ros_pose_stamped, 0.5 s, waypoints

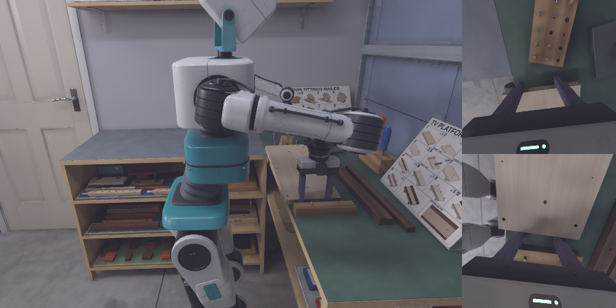R 371 6 15, 0 0 -100, 100 3 0, 80. L 358 489 52, 0 1 -100, 100 3 0, 80. Base. Camera 71 -866 542, 1 93 -36, 100 -2 -2
right_pose: {position: {x: 0.3707, y: 0.0061, z: 0.0154}, orientation: {x: 0.697, y: 0.717, z: 0.002, w: 0.002}}
right_gripper: {position: 0.0796}
left_pose: {position: {x: 0.3580, y: 0.4894, z: 0.0516}, orientation: {x: -0.698, y: -0.716, z: -0.002, w: 0.003}}
left_gripper: {position: 0.0805}
base: {forward: 0.0000, left: 0.0000, turn_left: 0.000}

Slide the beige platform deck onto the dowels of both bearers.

right_pose: {position: {x: 0.3706, y: 0.0248, z: 0.0157}, orientation: {x: 0.697, y: 0.717, z: 0.002, w: -0.003}}
left_pose: {position: {x: 0.3587, y: 0.4712, z: 0.0524}, orientation: {x: -0.698, y: -0.716, z: 0.000, w: 0.002}}
